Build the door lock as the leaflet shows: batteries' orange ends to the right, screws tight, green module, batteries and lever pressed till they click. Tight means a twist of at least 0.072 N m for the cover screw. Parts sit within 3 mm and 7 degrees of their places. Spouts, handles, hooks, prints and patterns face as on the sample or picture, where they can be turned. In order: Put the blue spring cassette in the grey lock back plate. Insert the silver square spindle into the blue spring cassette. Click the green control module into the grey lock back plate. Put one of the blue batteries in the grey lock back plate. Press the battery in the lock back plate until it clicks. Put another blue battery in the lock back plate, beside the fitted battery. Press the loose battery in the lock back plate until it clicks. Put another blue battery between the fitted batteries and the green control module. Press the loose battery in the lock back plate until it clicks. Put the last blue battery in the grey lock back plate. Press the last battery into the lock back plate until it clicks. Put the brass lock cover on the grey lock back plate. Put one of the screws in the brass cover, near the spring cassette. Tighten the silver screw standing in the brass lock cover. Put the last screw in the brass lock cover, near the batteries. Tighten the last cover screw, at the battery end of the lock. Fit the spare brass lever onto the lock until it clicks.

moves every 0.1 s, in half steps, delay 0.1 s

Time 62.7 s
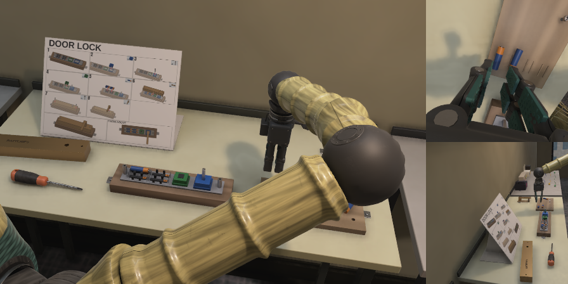C538 R550705492499600500486500401025e557607378

R512528501
R504520500
R500512500
R497506499
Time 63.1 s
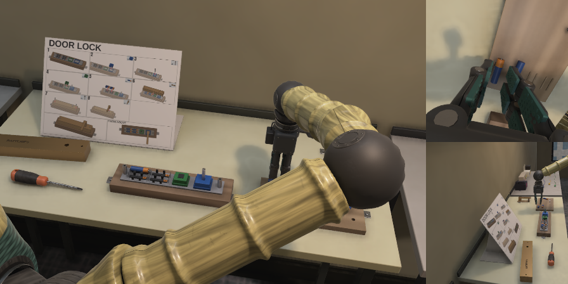C538 R553711492500600500486500401025e558610380

hold
hold
hold
hold
R500508500510502497500
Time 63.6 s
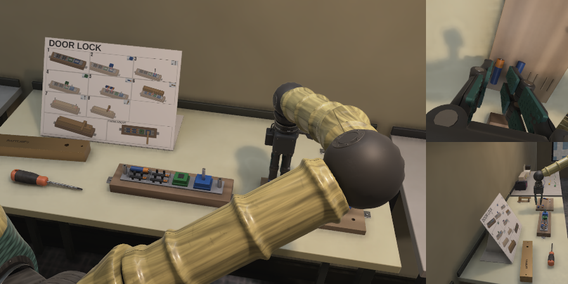C538 R553712492500600500486500401025e558610380

R499518498521502497500
R498522496519500497500e518520464
R498526496511500499500
R498522501
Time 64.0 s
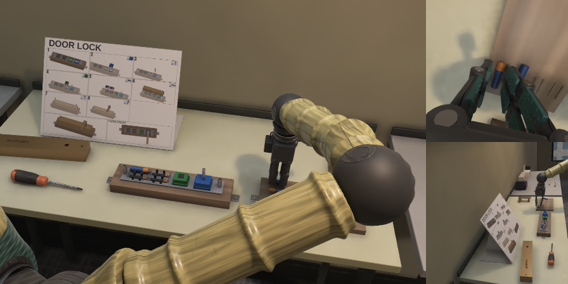C538 R553716491502599511485511402025e561612374

R498516501
R499506498
hold
hold
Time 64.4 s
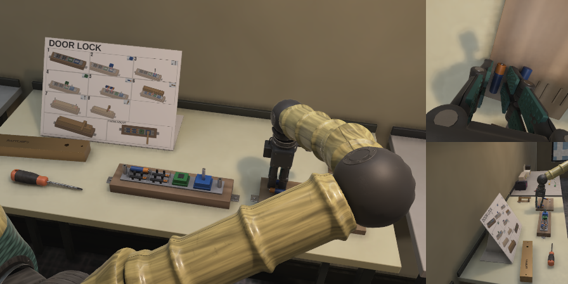C538 R553719491502599512485512402025e562614374

R498498501500500500484
hold
hold
hold
